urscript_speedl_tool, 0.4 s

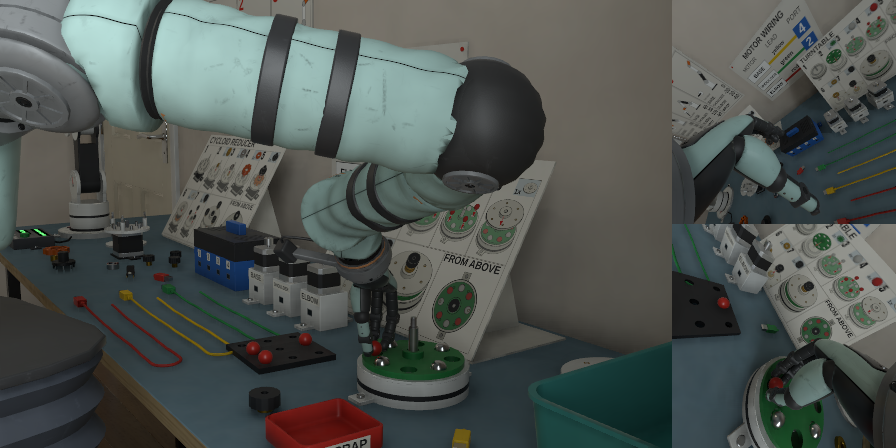R 48 285 862, 0 100 0, 52 0 85, 13, tips 13 24 105, 21 50 106, 5 51 106. L -338 -26 1176, 0 100 -1, -64 -1 -77, 81, tips 13 10 103, 18 -89 104, 3 -90 105. Base. Camera 339, 0 16 99, 100 0 0

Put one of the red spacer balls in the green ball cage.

speedl(in_tool([0.017, 0.006, -0.059, 0.00, 0.00, 0.02]), a=5) # right
rq_move(191) # right
set_thumb([-0.002, -0.012, 0.001]) # right
set_index([0.000, 0.011, -0.001]) # right
set_middle([0.000, 0.011, 0.001]) # right
speedl(in_tool([0.000, 0.000, 0.000, 0.00, 0.00, 0.00]), a=5) # left
rq_move(0) # left
set_thumb([0.000, 0.000, 0.000]) # left
set_index([0.000, 0.000, 0.000]) # left
set_middle([0.000, 0.000, 0.000]) # left
set_base([0.000, 0.000, 0.000])
